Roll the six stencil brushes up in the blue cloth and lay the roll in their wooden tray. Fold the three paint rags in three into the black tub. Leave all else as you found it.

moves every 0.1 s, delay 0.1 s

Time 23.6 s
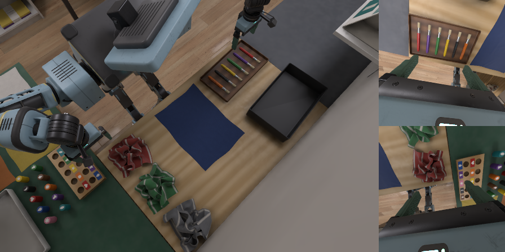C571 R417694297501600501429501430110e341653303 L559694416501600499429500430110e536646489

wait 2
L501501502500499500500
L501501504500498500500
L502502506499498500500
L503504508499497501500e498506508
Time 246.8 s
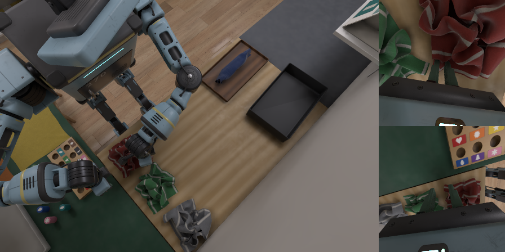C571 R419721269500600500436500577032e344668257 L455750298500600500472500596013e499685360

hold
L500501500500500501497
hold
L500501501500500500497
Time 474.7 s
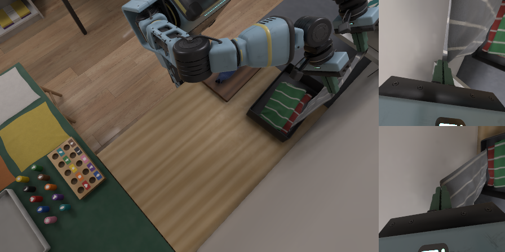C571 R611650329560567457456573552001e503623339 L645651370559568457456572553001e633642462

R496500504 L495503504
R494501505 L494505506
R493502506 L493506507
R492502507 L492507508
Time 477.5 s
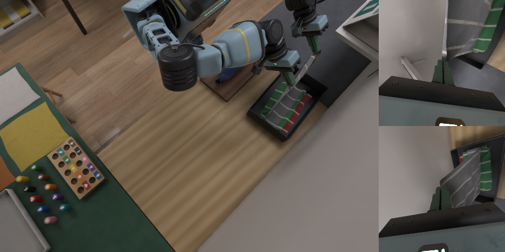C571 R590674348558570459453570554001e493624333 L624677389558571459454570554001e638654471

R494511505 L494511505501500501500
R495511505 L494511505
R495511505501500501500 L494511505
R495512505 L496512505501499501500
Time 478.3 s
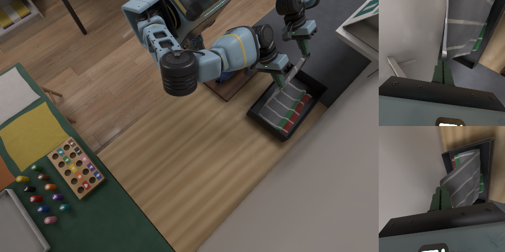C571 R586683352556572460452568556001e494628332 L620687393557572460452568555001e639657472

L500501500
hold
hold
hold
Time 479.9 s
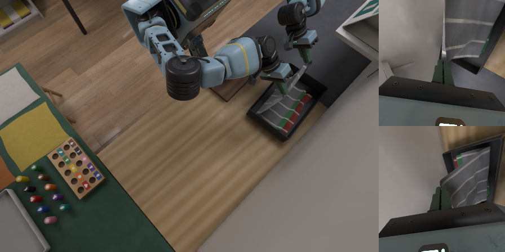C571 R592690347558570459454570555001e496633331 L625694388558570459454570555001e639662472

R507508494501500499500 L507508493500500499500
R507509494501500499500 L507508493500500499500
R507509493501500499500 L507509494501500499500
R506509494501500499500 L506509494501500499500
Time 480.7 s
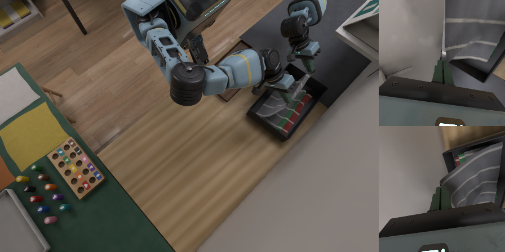C571 R598697342560570461456569557001e499639330 L631702382560570461456570557001e638665470

R506510495502500501500 L506510495502500501500
R506511494502499501500 L506510495502500501500e499500497
R506510495502499501500 L506510494502499501500
R506510495502500501500 L506510494502499501500
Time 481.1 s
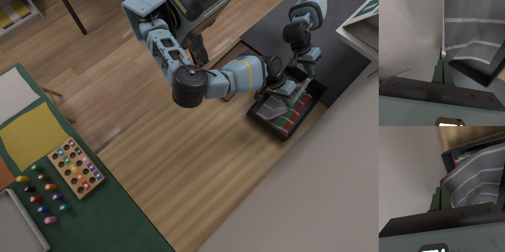C571 R600701339560571463455568558001e500642329 L634706380559571463455568558001e637667468

R505511495502500502500 L505512495502500502500
R505511496502499502500 L505511496502500502500
R505512497503499502500 L504511496503499502500
R504513496503499503500e505502502 L504512496503499503500
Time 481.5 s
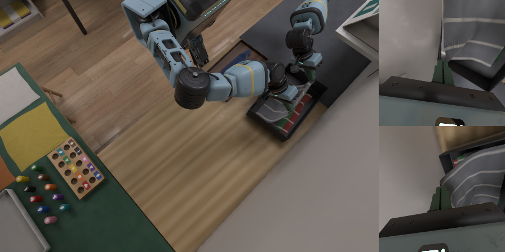C571 R603706337558574466453564560001e502645330 L637711378558574466453564560001e637668466

R503512496503499503500e505502502 L503512497503499503500
R503511498503499503500 L503512498503499503500
R501513499504499504500 L502513498503499504500
R501513499504499505500 L501513499504499504500
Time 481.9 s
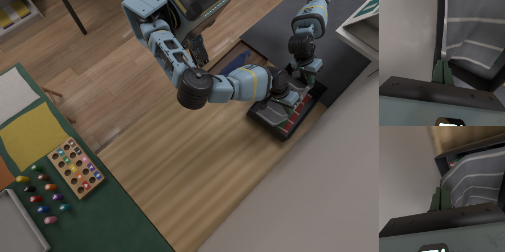C571 R604712336555579471449559563001e504647330 L638717376555579471449559563001e636670464

R500511500503499504500 L500510500503500503500
R500508500502499502500 L500507500502500503500
R500504500501500501500 L500503500
L499501500
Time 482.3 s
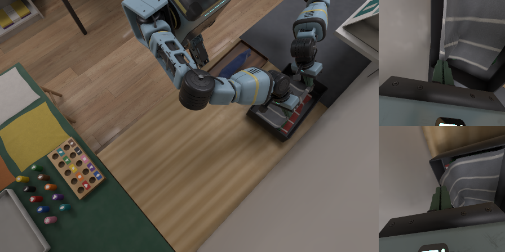C571 R604716336551582475445554564001e506649330 L638721376551582474445554564001e635672463

hold
hold
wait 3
R498501501500500501500 L499501501501499501500
R496503503501499502500 L497503503502499502500
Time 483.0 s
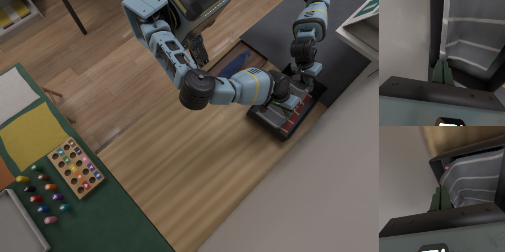C571 R604716336551582475445553564001e506650331 L638721376551582474446554564001e635672463

R494506505502499503500 L495505505502499503500
R493508507503499504500 L495506506502499503500
R493508508503499504500 L495506506503499504500
R493508508502499504500 L494506506503500504500
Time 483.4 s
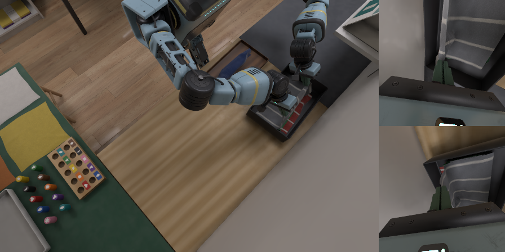C571 R602719338547586478442549565001e506650330 L636723378547585478442549565001e635673463

R492508507502499504500 L493506506502500504500
R492508507503500505500 L493506506502499505500
R492508506503500505500 L494506506503499505500
R493507507502499504500 L494507506503499504500
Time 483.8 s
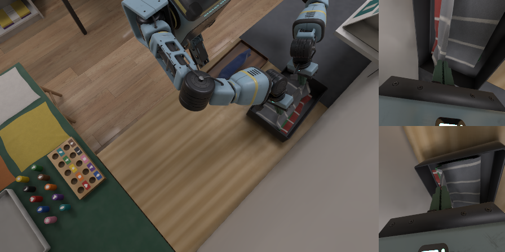C571 R598722341541589482438542567001e506651330 L633726381541589482438542566001e635674464

R493508507502499504500 L494507506502499504500e501499503
R493508507502499505500 L494506506502499505500
R493508506502499505500 L494506506502499505500
R492508506502499504500 L494507506502499504500
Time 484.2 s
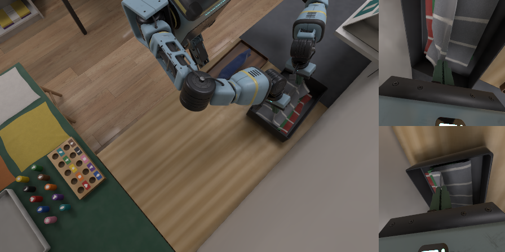C571 R595726344536592485435536567001e507652331 L630729383535592485435536567001e635674464

R493509506502500504500 L495506505502500504500
R493509506502500504500 L494506505502500504500
R493509507501499504500 L494507505502499504500
R494508506501499504500 L494507505502499504500
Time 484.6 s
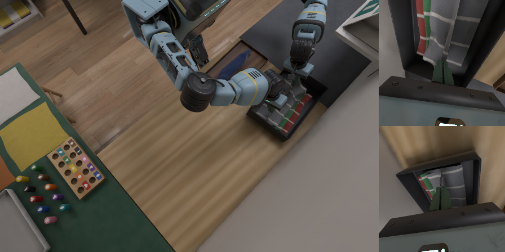C571 R592730347530595488432530567001e507654331 L628732386530595488432530567001e635676465

R494509506501500503500 L495507505501500503500
R494509506501500503500 L496506505500500503500
R494509506500500503500e503499502 L496506504
R495509505 L496507504500500502500
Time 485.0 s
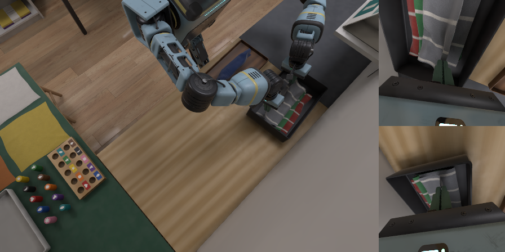C571 R589734350525596490431525567001e508655331 L626734388525596489431526567001e635677467

R496509504499500502500 L496507504500500502500
R495510504 L496507503499500502500
R497508503500500501500 L497505502
R498506502 L498504502500500501500
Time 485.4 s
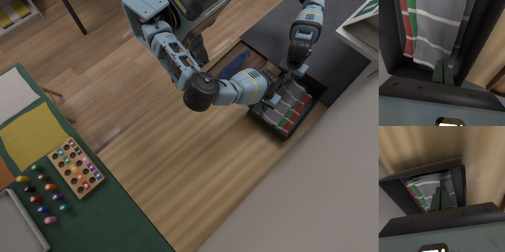C571 R587738351523597489430524567001e509656332 L624738389523597489430524567001e635679468

R499502501
hold
hold
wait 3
R499502501500500501500 L498502502
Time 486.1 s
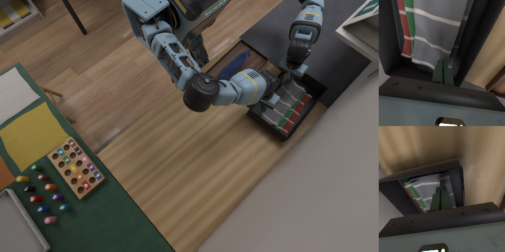C571 R587739352523597489430524567001e510656332 L624738390522597489430524567001e636680469

R499505501500500502500 L497504503500500501500
R498506502 L496505504500500502500
R498505502499499502500 L496504503500500502500
L498503502
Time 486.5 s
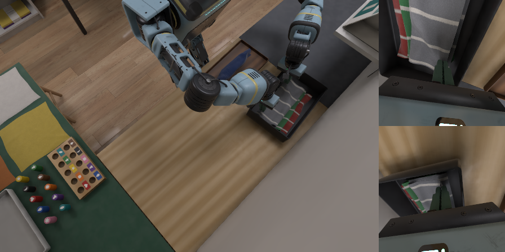C571 R587740352521597489430523567001e510657332 L622740391521597489430523567001e636681470

R500501500500500500500
hold
hold
hold
R499499500500500501511 L500499500500500501512
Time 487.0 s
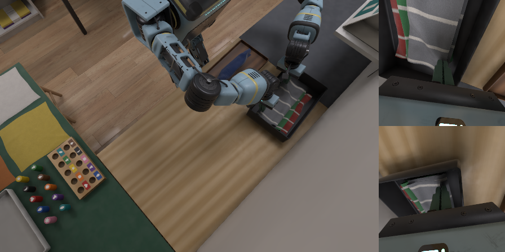C571 R586741352520597488429523567001e511657333 L622741391520597489429522567001e636681470

R499499501 L499498501
R499498501501500502500 L499498501500499502500
R498497502501500502500 L498498501501499502500
R499497501501500502500 L499498501501500502500
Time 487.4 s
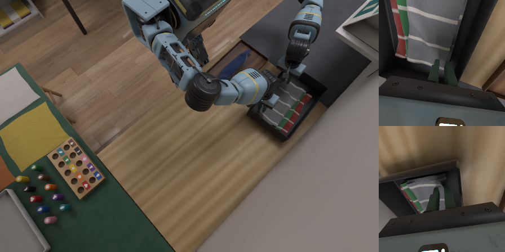C571 R586741353518598489429521567012e511657333 L622740392518598489429521567013e636681471

L499498501
R500500500500500501500
R500500501
hold
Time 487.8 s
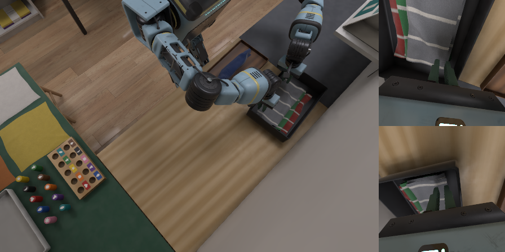C571 R586740353517598490428519567012e511657333 L621739392517598489428519567013e636681471

hold
R500492500 L500493500
R500484500499500500500 L500485500499500500500
R501476499498500500500 L500477500498500500500
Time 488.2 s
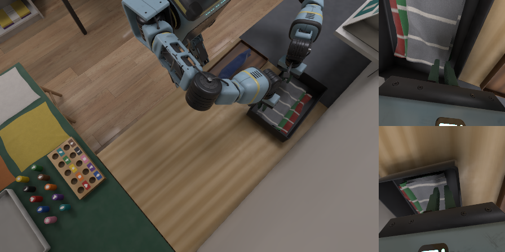C571 R585739353516598490428519567012e511656333 L621738392517598490428519567013e636680471

R500472500498500500500 L500473500498500500500
R497469500498500499500 L498470501498500500500
R494472500498500499500 L497472501498500499500e503485502
R496483501498500499500 L497483501
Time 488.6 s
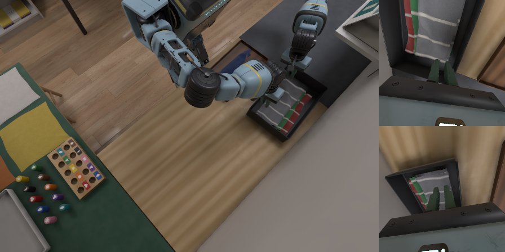C571 R585727353517598487428521566012e509649333 L621727392517598486428522566013e637676472

hold
hold
hold
R493488501499500500540e494489499 L496488503499500499540
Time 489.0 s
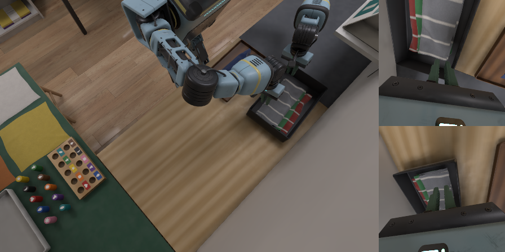C571 R584723354518597485428523566012e508646332 L620722392517597486428523566013e638673472

R486477503498500499540e489482498 L491477506498500499540
R482473504498500498540e484479496 L489474509497500499540
R480477504498500499540 L489477510498500499540
R479478503498500499535 L491478511499500498530
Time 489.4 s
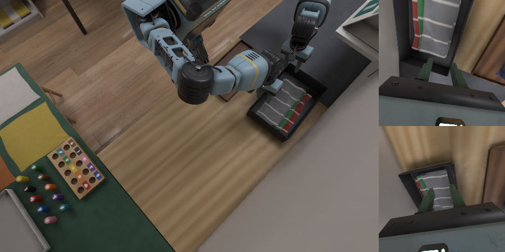C571 R579715355519597483429526565045e504640331 L617715395519597483429525565050e639670474

R477481503499500499500 L490481512499500498500
R475482502499500499500 L490483513
R473485502499500499500 L490485515499500499500
R472487502499500499500 L491487516499500499500
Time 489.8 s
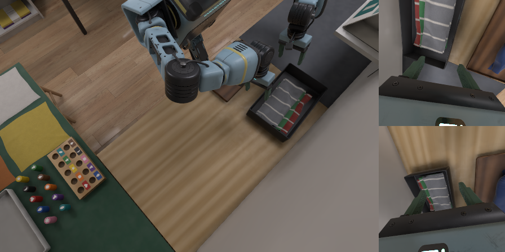C571 R569706356521596481429528565080e494634329 L612706400521596481429528565080e639666476

R473489501499500499500 L491490515499500499500
R478493501499500499500 L492493512
R485496501 L495496509
R492499500 L498499504500500500500
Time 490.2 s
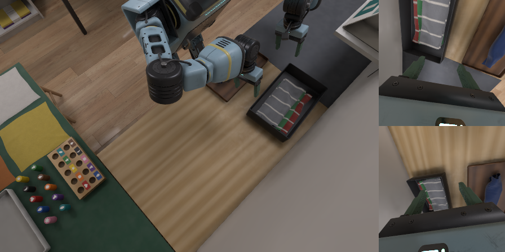C571 R557701357523595479430531564080e483631327 L608701407523595479430531564080e640664479

R498500500 L500500501
hold
hold
hold
